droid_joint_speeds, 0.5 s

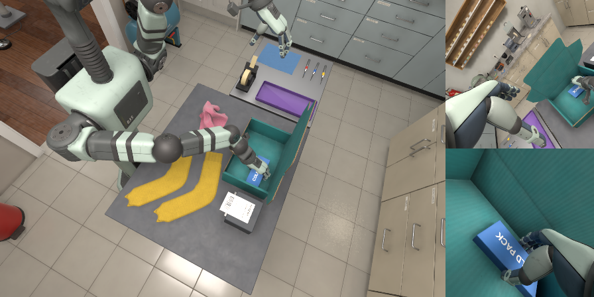R joints 96 -16 60 46 54 11 -22, 634 78 22, 6 1 -100, 100 0 6, 53, tips 12 8 104, 17 73 106, 4 73 106, -10 73 102. L joints 162 -10 -50 63 -77 -45 44, 503 252 475, 0 0 -100, -100 0 0, 81, tips 13 10 103, 18 -89 104, 3 -89 105, -11 -90 102. Torso joints 713. Base. Camera 604 -320 929, -15 42 -89, 90 43 5

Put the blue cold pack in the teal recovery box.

[-0.01, 0.00, -0.01, -0.01, -0.01, 0.00, 0.00, 0.32, 0.001, -0.030, 0.003, 0.001, 0.015, 0.000, -0.001, 0.011, 0.001, 0.001, 0.009, 0.000, 0.00, 0.00, 0.00, 0.00, 0.00, 0.00, 0.00, 0.00, 0.000, 0.000, 0.000, 0.000, 0.000, 0.000, 0.000, 0.000, 0.000, 0.000, 0.000, 0.000, 0.000, 0.000, 0.000, 0.000]
